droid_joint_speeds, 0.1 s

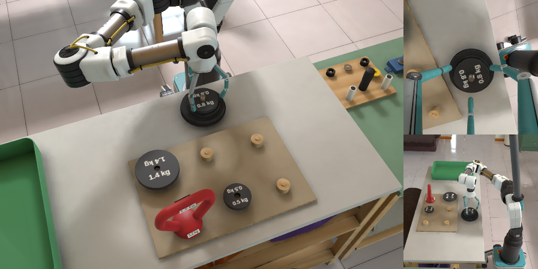R joints 107 53 -78 128 -79 101 125, 401 -148 84, 0 0 -100, -65 76 0, 108, tips 0 -60 200, 53 30 200, -52 30 200. Torso joints 178. Base. Camera 1212 -444 1112, -53 19 -82, 35 94 -1

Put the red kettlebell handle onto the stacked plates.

[0.45, -0.07, 0.10, -0.27, 0.41, 0.26, -0.54, 0.50, 0.000, 0.028, 0.000, -0.026, -0.015, 0.000, 0.026, -0.014, 0.000, -0.001, 0.000, 0.000, 0.00]
